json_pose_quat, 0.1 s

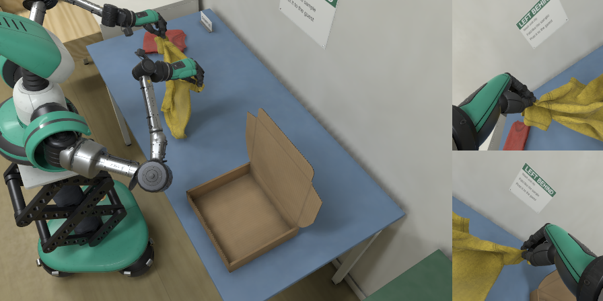R 546 -147 306, 43 1 -90, 90 -1 43, 0, tips 14 41 125, 23 53 126, 3 53 126, -12 47 122, -28 49 109. L 555 152 303, 43 0 -90, -90 1 -43, 0, tips 14 -45 124, 26 -47 124, 3 -53 126, -13 -47 122, -27 -49 109. Base. Camera 133 -1047 1194, 31 52 -80, 86 -50 1
{"right": {"position": [0.546, -0.147, 0.306], "rotation": [0.150, 0.692, 0.688, 0.159], "gripper": 0.000, "thumb": [0.014, 0.041, 0.125], "index": [0.023, 0.053, 0.126], "middle": [0.003, 0.053, 0.126], "ring": [-0.012, 0.047, 0.122], "little": [-0.028, 0.049, 0.109]}, "left": {"position": [0.555, 0.152, 0.303], "rotation": [0.156, -0.686, 0.693, -0.155], "gripper": 0.000, "thumb": [0.014, -0.045, 0.124], "index": [0.026, -0.047, 0.124], "middle": [0.003, -0.053, 0.126], "ring": [-0.013, -0.047, 0.122], "little": [-0.027, -0.049, 0.109]}, "base": [0.000, 0.000, 0.000]}

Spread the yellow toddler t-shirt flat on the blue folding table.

{"right": {"position": [0.536, -0.150, 0.341], "rotation": [0.172, 0.686, 0.684, 0.178], "thumb": [0.019, 0.070, 0.110], "index": [0.019, 0.034, 0.118], "middle": [0.004, 0.043, 0.121]}, "left": {"position": [0.541, 0.156, 0.340], "rotation": [0.174, -0.682, 0.689, -0.171], "thumb": [0.018, -0.073, 0.111], "index": [0.020, -0.036, 0.119], "middle": [0.005, -0.042, 0.121], "ring": [-0.013, -0.048, 0.122]}}
